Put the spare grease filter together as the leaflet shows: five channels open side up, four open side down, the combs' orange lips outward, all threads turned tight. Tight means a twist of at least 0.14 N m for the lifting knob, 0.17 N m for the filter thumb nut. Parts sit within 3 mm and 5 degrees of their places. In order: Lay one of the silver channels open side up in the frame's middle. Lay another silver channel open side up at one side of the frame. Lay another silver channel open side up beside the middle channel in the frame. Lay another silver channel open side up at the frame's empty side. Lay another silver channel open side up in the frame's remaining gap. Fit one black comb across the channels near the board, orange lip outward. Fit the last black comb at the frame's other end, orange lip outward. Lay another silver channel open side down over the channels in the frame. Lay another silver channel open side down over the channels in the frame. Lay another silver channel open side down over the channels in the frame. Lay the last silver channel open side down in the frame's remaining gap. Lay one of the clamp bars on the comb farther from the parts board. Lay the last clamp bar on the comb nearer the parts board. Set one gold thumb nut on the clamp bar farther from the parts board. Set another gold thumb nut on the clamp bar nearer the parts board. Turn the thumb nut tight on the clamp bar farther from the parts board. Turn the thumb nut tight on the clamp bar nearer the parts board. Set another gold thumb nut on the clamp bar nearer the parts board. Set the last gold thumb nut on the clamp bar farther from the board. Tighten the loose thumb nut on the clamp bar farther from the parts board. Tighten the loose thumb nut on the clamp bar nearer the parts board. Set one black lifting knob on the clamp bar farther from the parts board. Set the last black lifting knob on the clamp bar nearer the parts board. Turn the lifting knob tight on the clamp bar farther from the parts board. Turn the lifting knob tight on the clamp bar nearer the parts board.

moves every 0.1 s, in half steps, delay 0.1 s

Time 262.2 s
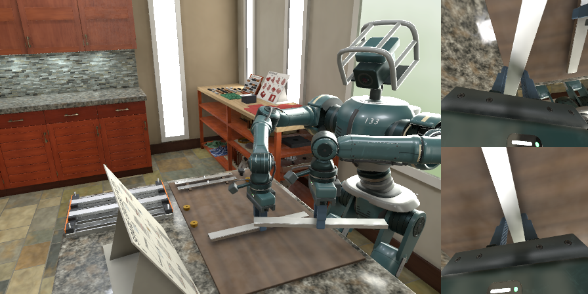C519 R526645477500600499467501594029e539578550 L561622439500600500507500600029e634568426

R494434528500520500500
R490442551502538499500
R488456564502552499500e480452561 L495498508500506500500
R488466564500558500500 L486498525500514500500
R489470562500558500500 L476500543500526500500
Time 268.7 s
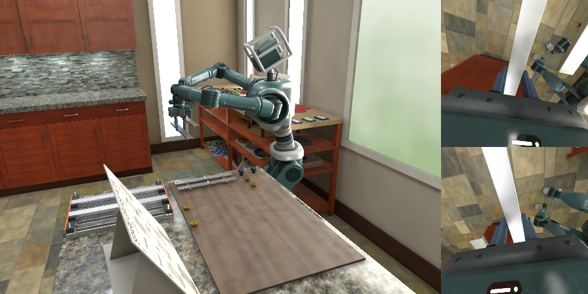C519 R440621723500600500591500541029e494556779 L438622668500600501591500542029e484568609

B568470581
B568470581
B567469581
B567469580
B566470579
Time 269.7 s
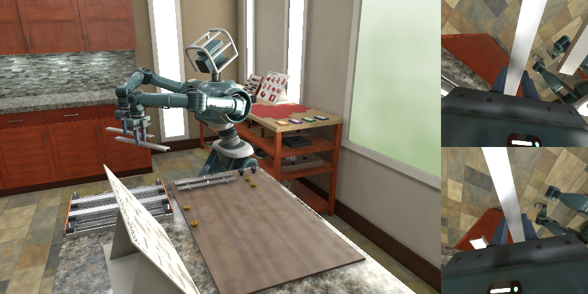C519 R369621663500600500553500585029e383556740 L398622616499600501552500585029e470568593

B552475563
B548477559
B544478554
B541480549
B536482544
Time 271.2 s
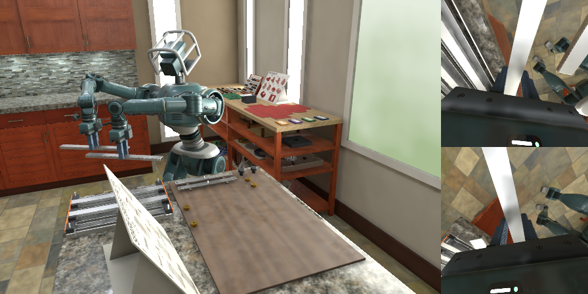C519 R348621608500600500518500598029e329556680 L391622575499600500518500598029e467568579

B510495512
B521490525
B533485539
B543482551
B551479560
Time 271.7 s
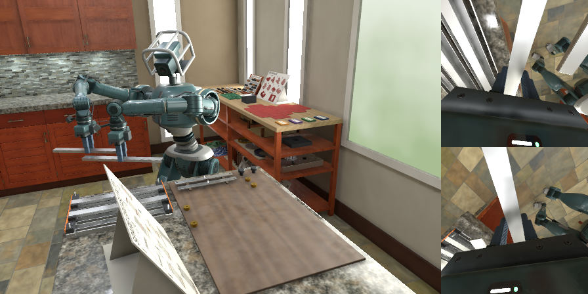C519 R346621594500600500509500600029e323556668 L392622566499600500509500600029e467568576

B556477566
B559475570
B560475571
B558476569
B553478564
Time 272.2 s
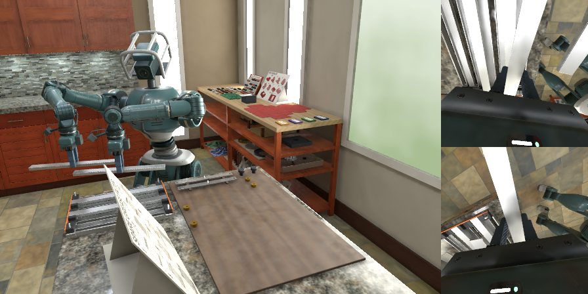C519 R348621553500600500484500599029e307556620 L400622537499600500483500599029e469568566

B547481557
B538484547
B528488534
B516493520
B506497507
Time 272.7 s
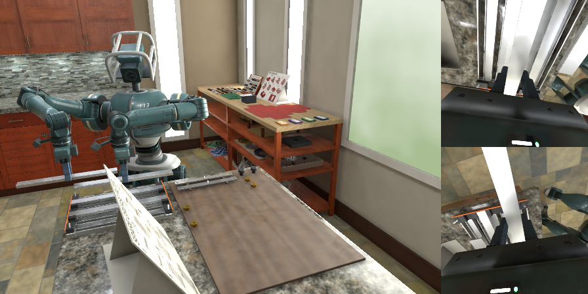C519 R356621525500600500467500594029e304556580 L410622518499600500466500594029e473568559

hold
hold
hold
hold
L496508484501502502500
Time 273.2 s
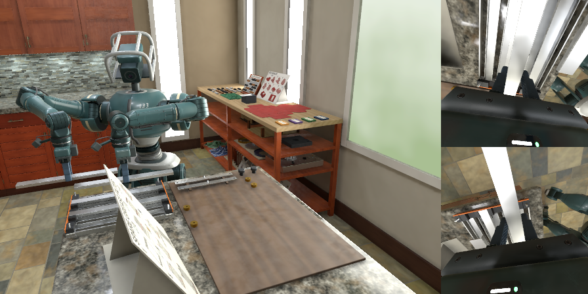C519 R356621525500600500466500594029e304556578 L410622518499600500466500594029e473568559

L492516467499502503500
L487528449
L483538438
L485552444
L489560459
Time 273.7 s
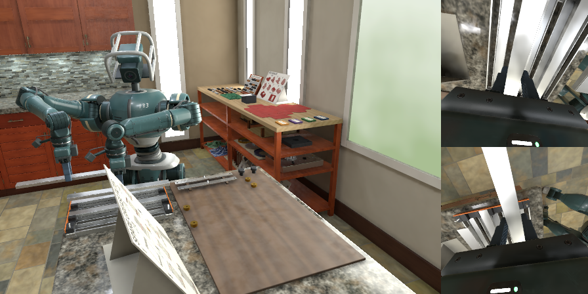C519 R356621524500600500466500594029e304556578 L407629506498600500467499594029e466572556

L494554479
L500540494
L500522500
hold
L500500500
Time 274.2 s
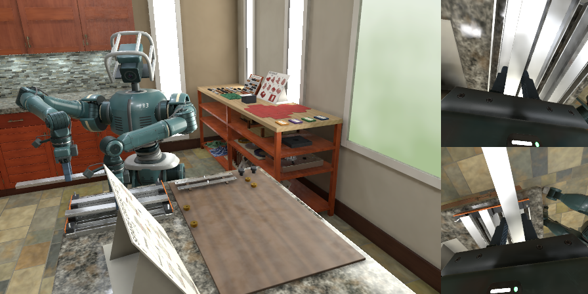C519 R356621524500600500466500594029e304556578 L406640502498600499467500594029e462579554

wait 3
L501504497499502503500
L503510497500502504500
L501514497499500503500
L500514500
L503512501
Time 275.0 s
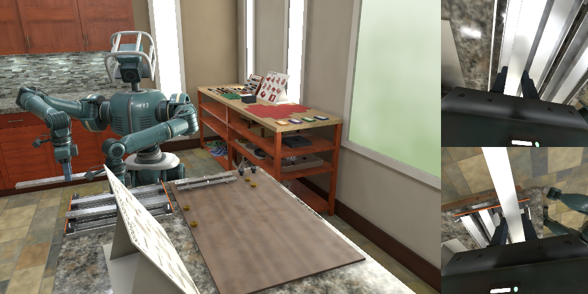C519 R356621524500600500466500594029e304556578 L407642502496600499467500594029e463580554

L505510502
L504510500502500499500
L500510500503500497500
L498510501502502495500
L498510501500502494500
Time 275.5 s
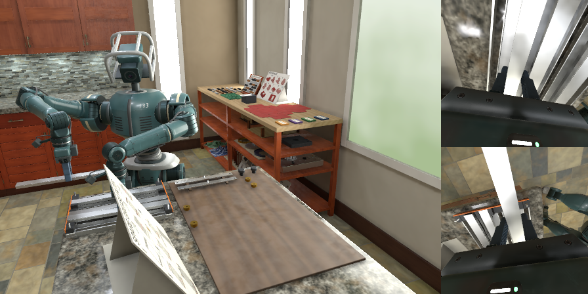C519 R356621524500600500466500594029e304556578 L407645502498600500467499594029e462582554

L500506500
L500502500500500500500
hold
hold
L500500500500500500510
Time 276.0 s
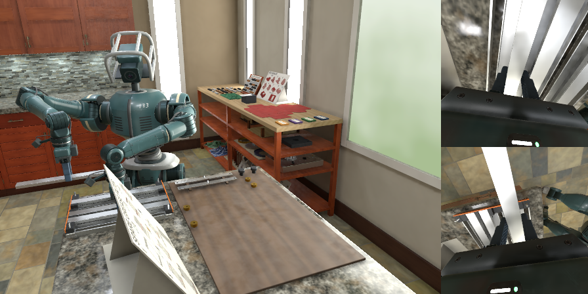C519 R356621524500600500466500594029e304556578 L407647502500600500467500594029e461582554

L500500500500500500507
hold
hold
L500498500
L500482500
L503464501
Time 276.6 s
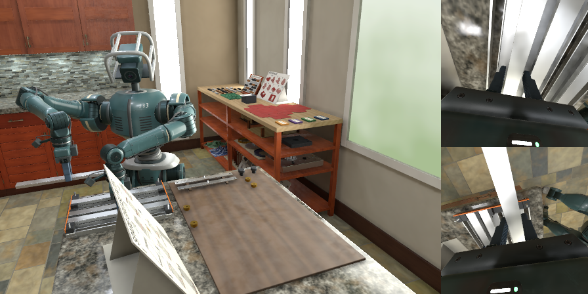C519 R356621524500600500466500594029e304556578 L407646502500600500467500595036e461582554

L514444510500494500500
L531436518500486500500
L558446534500472500500
R504500500 L578464547500460500500
R520502501 L589476554500448500500e600476537
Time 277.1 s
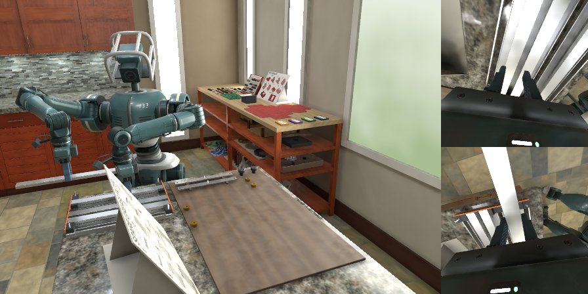C519 R356621524500600500466500594029e304556578 L416632508500600500454500589036e470575556

R540506500 L590480557502440499500e596476545
R563512497499500503500 L590482557502436499500
R584516496497502503500 L590482556502434499500
R595516498 L592482555502434499500
R598516499 L592480555500436500500
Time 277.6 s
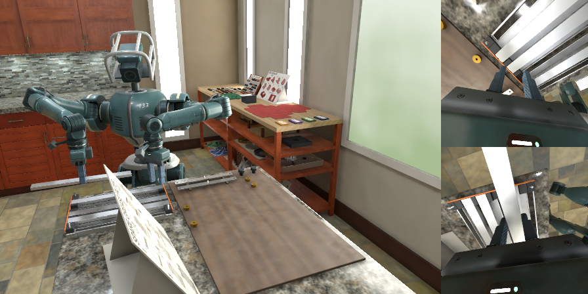C519 R371624524498600499467500595029e313556573 L440627523500600499413500550036e495570569

R598518499 L587482554500444500500
R598522499 L581484550502454499500
R583538498 L565488542502468499500
R562550500 L545490528502480499500
R534552500 L522494513502490499500
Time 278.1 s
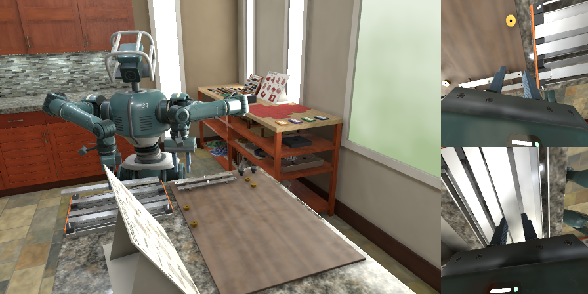C519 R396632524498600499467500595029e335561567 L460622536500600499401500510036e514572586

R511542500 L508498503
R499524498
hold
hold
hold
hold
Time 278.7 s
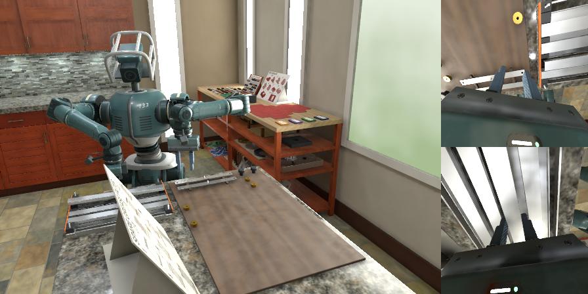C519 R399639524498600499467501595029e339566565 L462622537500600500400500508036e515572589

R500506500499500503500
R501512502500500504500
R501516502
R500514500
R503512501
R505508502
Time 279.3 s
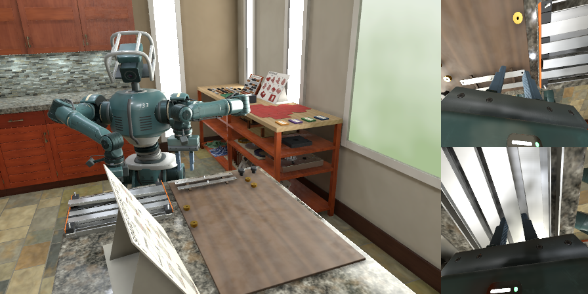C519 R399642524496600499467500595029e340568565 L462622537500600500400500508036e515572589

R503508501499500498500
R500512500500500496500
R498514501502500495500
R500512500502500495500
hold
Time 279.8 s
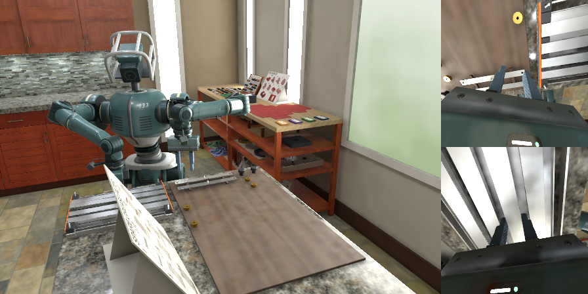C519 R399645524499600499468501595029e339570565 L462622537500600500400500508036e515572589

hold
R500502500500500500510
R500500500500500500507
hold
hold
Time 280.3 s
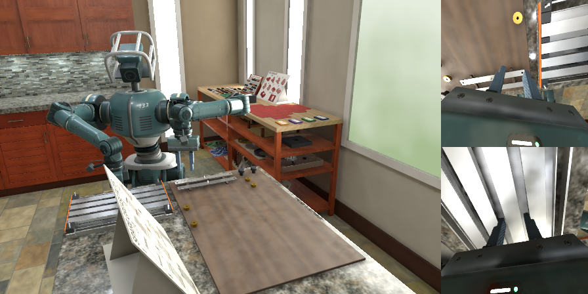C519 R399646524501600500467501595038e339570564 L462622537500600500400500508036e515572589

R500498500 L501500502500504500500
R500484500 L503500507500518500500
R500468500500498500500 L506500517500534500500
R503452503500488500500 L513500527500556500500
R507444508500472500500 L516500537500574500500e521506533
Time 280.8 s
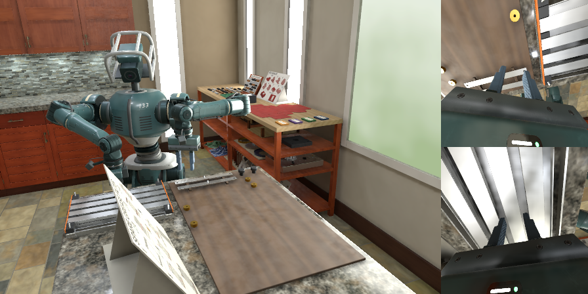C519 R399642524500600500467501594036e338568565 L462622539500600500402500521036e516573590

R509452512500444500500 L518500542500584500500
R509466514500418500500 L518500542500590500500
R511476513500406500500 L518502542500592500500
R512482515501404502500 L520502542500590500500
R512484515501404502500 L518500542500586500500
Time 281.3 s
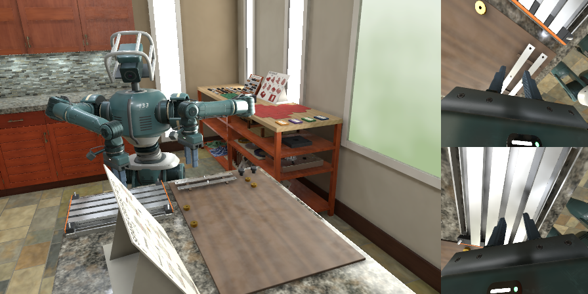C519 R402631527501600500421501562036e337565566 L467622549500600499444501583036e522577600

R514486514500404500500 L517500539502580499500
R511488513502404499500 L513500529502562499500
R511488513500404500500 L510500520502544499500
R512486515500404500500 L504500511500522500500
R512486515500404500500
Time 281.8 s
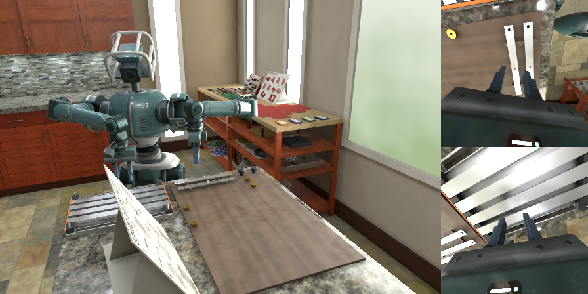C519 R405627531500600500403500477036e338566565 L471622558500600499505501600036e526580608

R512488515500404500500 L500500500500500500500
R515488516500406500500
R515486518500408500500
R515484518502414499500
R513486517502432499500
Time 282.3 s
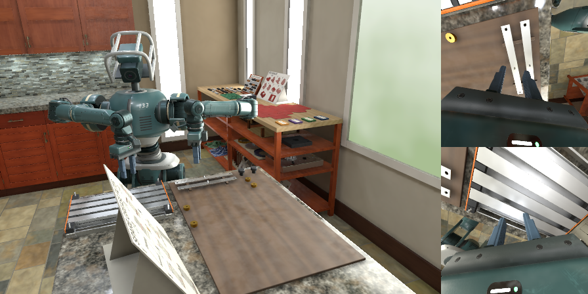C519 R408624535500600499456499410036e339567565 L471622559500600499508501600036e526581608

R511490511500454500500
R507494506500476500500
hold
hold
hold
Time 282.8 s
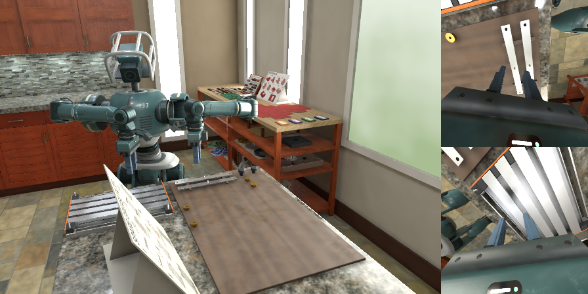C519 R411621538500600500492500400036e340568565 L471622559500600499508501600036e526581608

B499502504
B499507515
B498513530
B497519546
B496524558
B495528566
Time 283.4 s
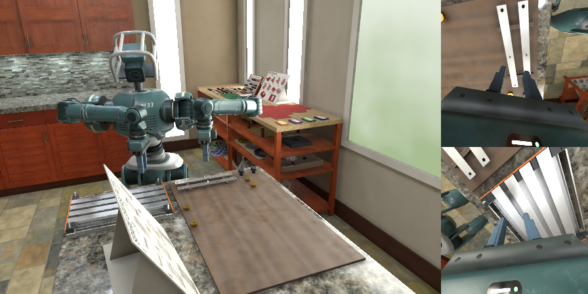C519 R424621540500600500500500400036e352568561 L483622566500600499500501600036e534581620

B494530570
B494530570
B495527566
B496523557
B497518545
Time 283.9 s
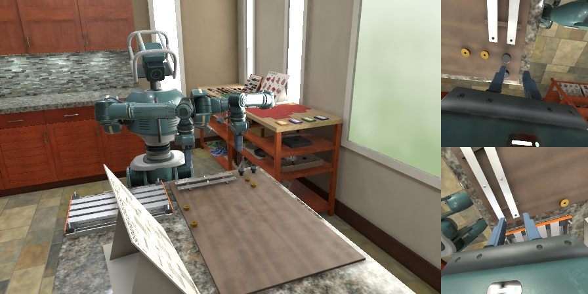C519 R466621554499600500525500403036e391568556 L517622593500600499475501597036e552581658

B498513530
B499506514
hold
hold
hold
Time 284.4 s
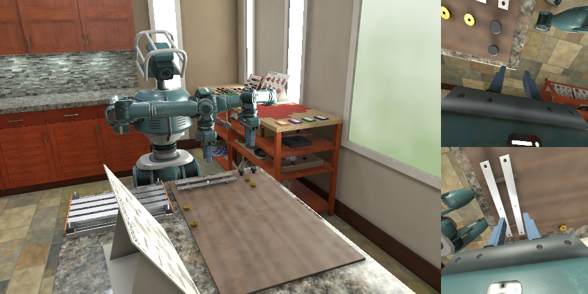C519 R481621561500600500535500406036e406568556 L527622606500600499465501594036e556581674

hold
R499518498
R497540497500502500500
R496560495
R497568497
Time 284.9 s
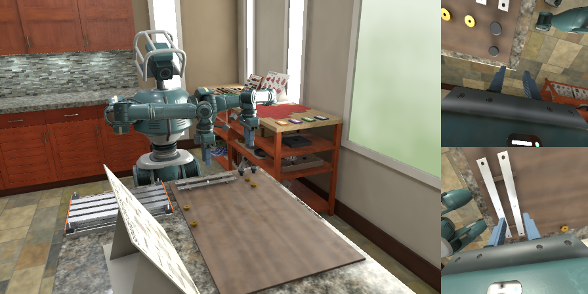C519 R480625561500600500534500406036e405570556 L527622605500600499465501594036e556581673

R497562499
R498546501
R500524500
R500508500
hold
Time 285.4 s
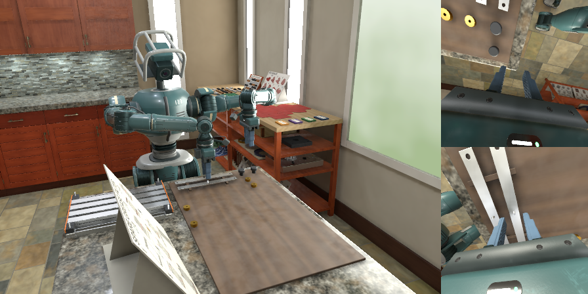C519 R480639560500600500534500406036e405576554 L527622605500600499465501594036e556581673

hold
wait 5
R500510500499498498500
R503522501
R503532501
R503532501
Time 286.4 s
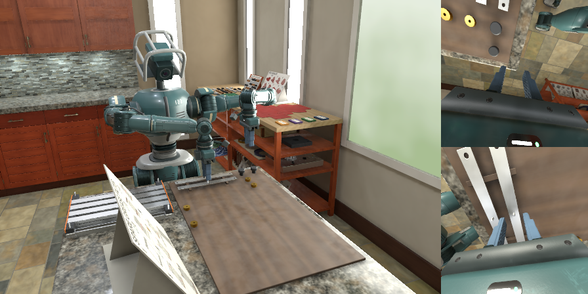C519 R480641560501600500534499406036e405577554 L527622605500600499465501594036e556581673

R501526502
R500518500
hold
hold
R500500500
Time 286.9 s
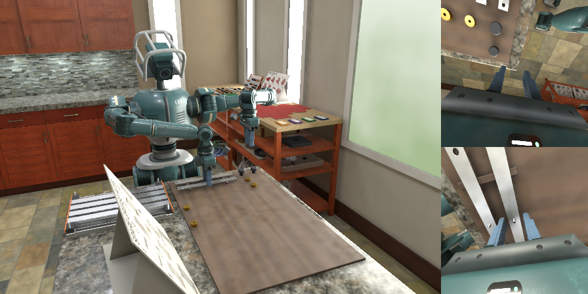C519 R480647560500600500534499406036e406581554 L527622605500600499465501594036e556581673

hold
R500500500500500500464
hold
hold
hold
R500498500 L497500499
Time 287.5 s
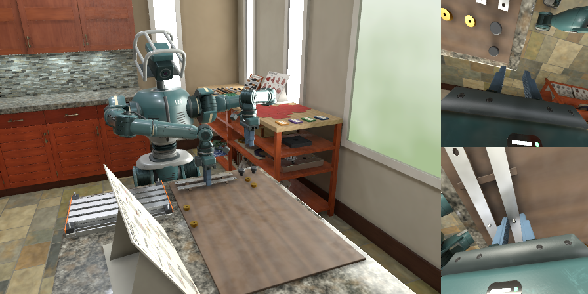C519 R480647560501600500534499406023e406581554 L527622605500600499465501594036e556581673

R500482500 L481504490
R497462499 L461508476501502502500
R481444490500504500500 L440512461
R461436481500510500500 L423514450
R432450468500518500500 L413516446
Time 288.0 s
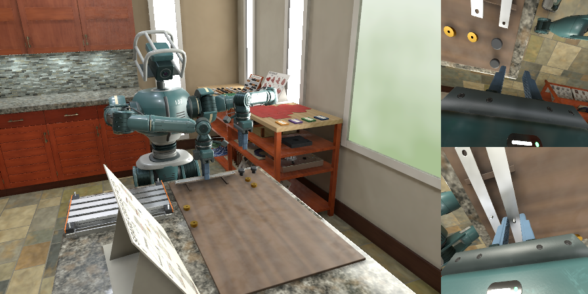C519 R478638559501600499532499405023e404577553 L517624599500600500466500594036e556578665

R410472460502526499500 L410518444e481472394
R399484455503532501500 L410518443e471472391
R397488454501536502500 L410518443
R399488455501538502500 L411518442
R399490455500542500500e404488500 L412520444
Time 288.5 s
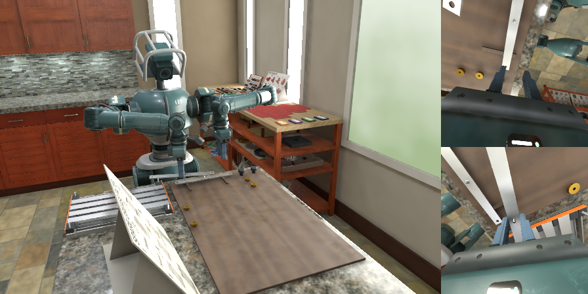C519 R453631548501600500505500400023e380571548 L493629584500600500466500594036e551572636

R399490453500544500500 L415526447
R399488453501546502500 L427534455
R399488455501548502500 L455542472
R399488455501548502500 L485542489
R399488455500548500500 L499526498e499506496
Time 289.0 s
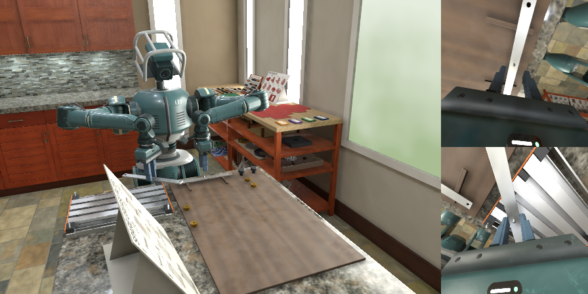C519 R426629535501600500463500407023e354570550 L476638572499600500466499594036e538573614

R399488455500548500500
R397488456501546502500
R397488454501546502500e437504532
R399488453500544500500e441500535
R399488455500542500500
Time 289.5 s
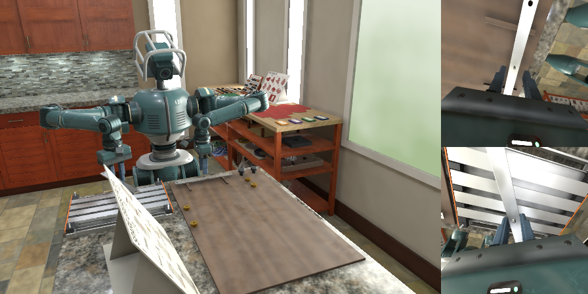C519 R399625522501600500427501432023e333571557 L476640572499600500466500594036e538574613

R399488455501540502500
R399488455499538503500
R402488456498532501500
R410490460500526500500
R430492467500518500500
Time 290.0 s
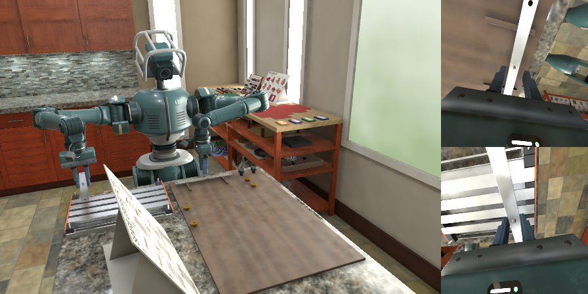C519 R372622510502600500408502460023e321574565 L476640572499600500466500594036e538574614

R453496477501512502500
R477496490
R492498497
R500498500498500501500
hold
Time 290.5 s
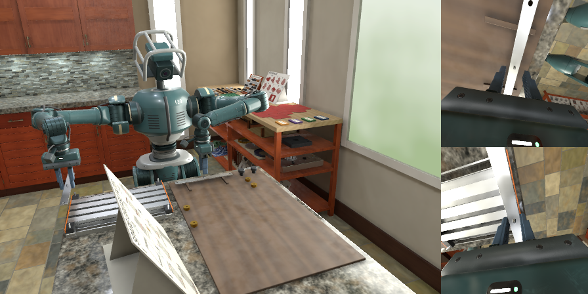C519 R363621506501600500406501467023e319575567 L476640572499600500466500594036e538574614

hold
R500500500
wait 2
L500512500
L503524501499500498500
L503532501
L500532500
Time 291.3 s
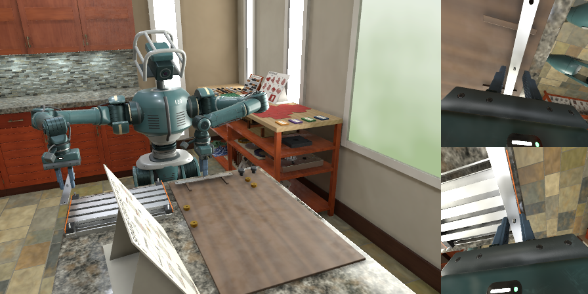C519 R363621506501600499406501467023e319575567 L476642572500600500466500594036e538575613

L500526500
L500518500
hold
L500502500
hold
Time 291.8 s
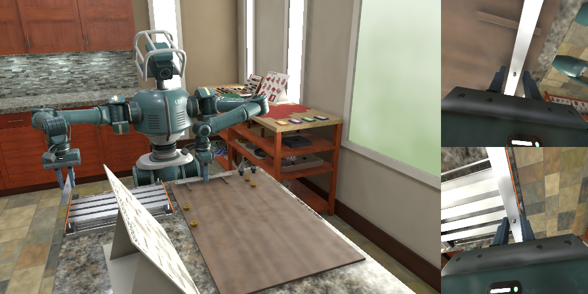C519 R363621506501600500406501467023e319575567 L476648572500600500466500594036e538578612

hold
L500500500500498500464
hold
L500500500500500500500
hold
hold
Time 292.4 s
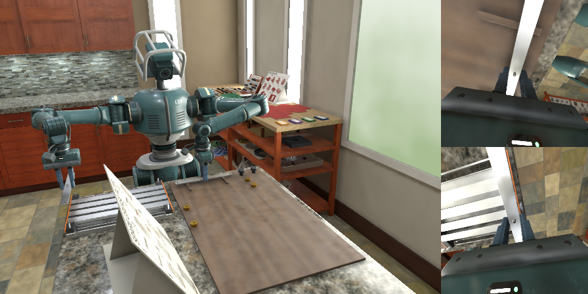C519 R363621506501600500406501467023e319575567 L476648572500600499466501594023e538578612

hold
R505508502501500497500 L500492500
R510524505500500496500 L500476500
R515540507500500496500 L493458494500496500500
R520554507 L486440486500490500500
R517556504e504508494 L471444470500478500500
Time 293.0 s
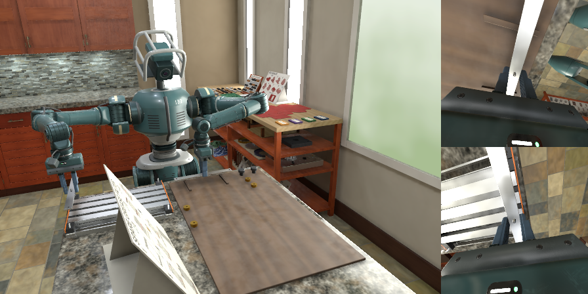C519 R366627507503600500406503467023e319576567 L475642572500600499464500593023e538576613

R509546501 L454462453500458500500
R502528499 L445480446503444501500
L445490446501440502500e442486456
L449494451500440500500
R501498502 L453494456500440500500
